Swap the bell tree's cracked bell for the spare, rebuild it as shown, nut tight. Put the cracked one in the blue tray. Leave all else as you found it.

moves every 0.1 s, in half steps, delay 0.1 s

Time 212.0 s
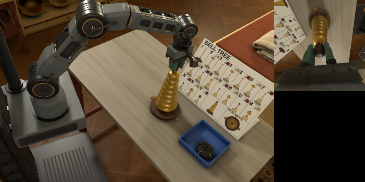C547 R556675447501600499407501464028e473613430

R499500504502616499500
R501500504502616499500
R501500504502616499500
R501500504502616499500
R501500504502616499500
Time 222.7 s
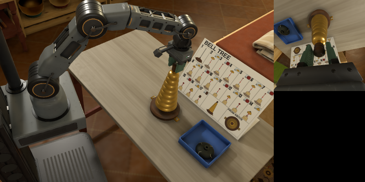C547 R556676448501600500429501571036e473613431

R500500500500386500500
R500500500499384498500
R500500500497384499500
R500500500498386501500
R500500500498386501500
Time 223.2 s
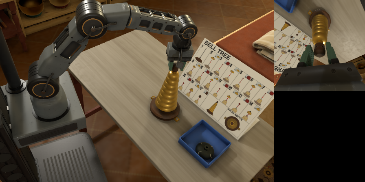C547 R556676448501600500403501475036e473613431

R500500500500386500500
R500500500500384500500
R500500500499384498500
R500500500499392498487
R500500500500430500500
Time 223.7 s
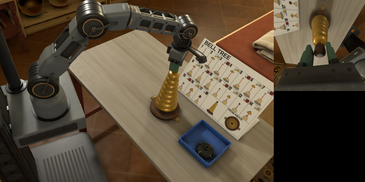C547 R556676448501600500471500404036e473613431

R500500500500470500500
R499500498500492500500
hold
hold
hold
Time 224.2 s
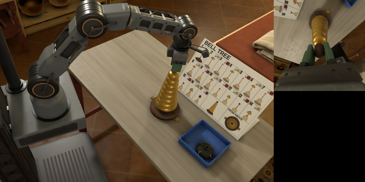C547 R556676448501600500494500400028e473613430

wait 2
R501500502500546500500
R501500502500592500500
R501500502502614499500
R501500502503616501500
R501500502503616501500
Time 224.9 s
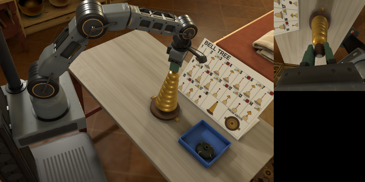C547 R556676448502600500437501422028e473613430

R501500502502616499500
R501500504500616500500
R501500502502616499500
R501500502502616499500
R501500502502614499500
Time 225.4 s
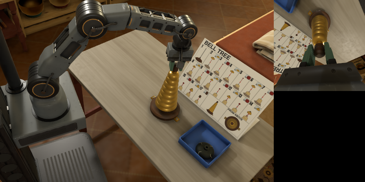C547 R555676447501600500401501515028e473613430

R501500502502614499500
R501500502503616501500
R501500502503616501500
R501500502502616499500
R503500501502616499500
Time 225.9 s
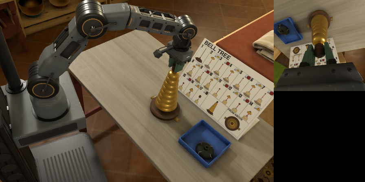C547 R555676448501600500462501592028e473613430

R503500501503616501500
R503500501503614501500
R503500501502616499500
R503500501502616499500
R503500501502616499500
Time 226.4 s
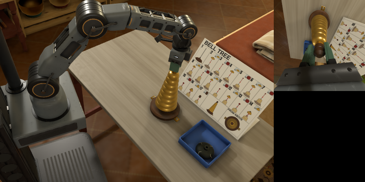C547 R555676448501600499560500580028e473613431

R503500501502614499500
R503500501502614499500
R503500501502616499500
R503500501502616499500
R502500499501616497500
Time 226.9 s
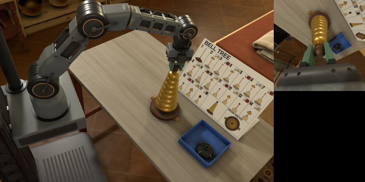C547 R555676448500600500599500489028e474614431

R500500500501614497500
R500500500502614499500
R500500500500608500510
R500500500500572500508
R500500500500524500500
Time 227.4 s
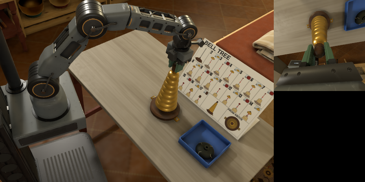C547 R556677448501600500547499412028e473613430

R500500500500462500500
R500500500500414500500
R500500500500390500500
R500500500498384501500
R500500500497384499500
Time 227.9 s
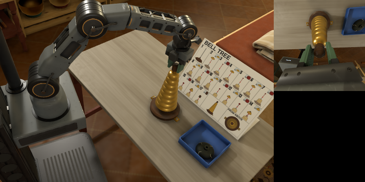C547 R556676448501600500586499449036e473613430

R500500500499386498500
R500500500500386500500
R500500500498384501500
R500500500498384501500
R500500500500386500500
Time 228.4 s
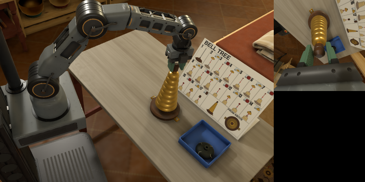C547 R556677448501600500588499548036e473613431

R502500499500386500500
R502500499499384498500
R500500500499384498500
R498500501498386501500
R500500500498386501500
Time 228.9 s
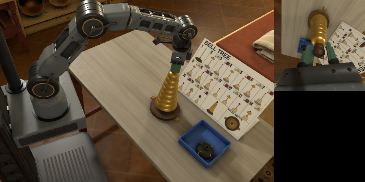C547 R556677448502600500504500600036e473613430

R500500500498384501500
R500500500499386498500
R500500500499386498500
R500498500500386500500
R500498500498384501500
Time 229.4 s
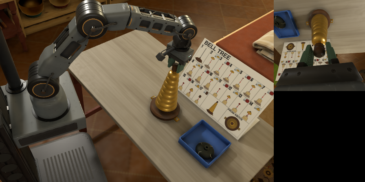C547 R556677448502600500417501555036e473613430

R500500500497384499500
R500502500499384498500
R500500500500386500500
R500500500498386501500
R500500500497386499500
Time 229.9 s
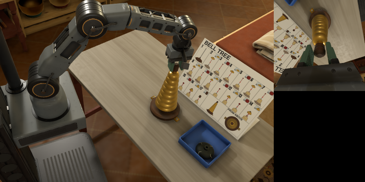C547 R556676448501600500410501457036e474613431

R500500500499384498500
R500500500500384500500
R500500500500392500487
R500500500500428500500
R499498498500470500500
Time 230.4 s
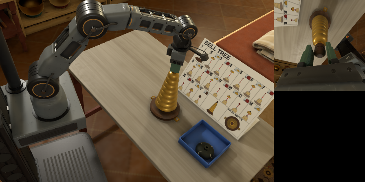C547 R556677448501600500487500401036e473613430

R500500500500494500500
R500500500
hold
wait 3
R501500502500546500490
R501500502500590500500
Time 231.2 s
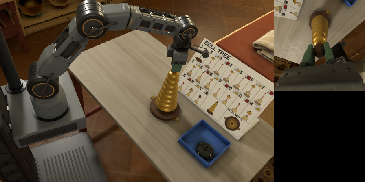C547 R556676448501600500490500400028e473613430

R501500502500612500500
R501500502500616500500
R501500502502618499500
R501500502502616499500
R501500502503616501500
